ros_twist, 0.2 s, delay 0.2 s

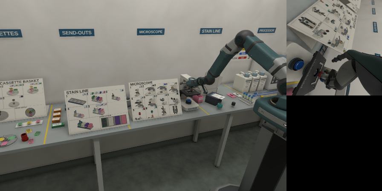R 148 -668 212, -44 -69 -57, 84 -55 1, 80, tips 16 17 124, 27 94 128, 4 130 119. Base. Camera 1005 529 796, -31 -85 -43, -94 33 3

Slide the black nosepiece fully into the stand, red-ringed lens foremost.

twist: {linear: {x: 0.001, y: -0.027, z: -0.001}, angular: {x: 0.00, y: 0.00, z: 0.00}}
gripper: {position: 0.076}
thumb: {thumb_x: 0.000, thumb_y: 0.000, thumb_z: 0.000}
index: {index_x: 0.000, index_y: 0.000, index_z: 0.000}
middle: {middle_x: 0.000, middle_y: 0.000, middle_z: 0.000}
cmd_vel: {linear: {x: 0.000, y: 0.000}, angular: {z: 0.00}}
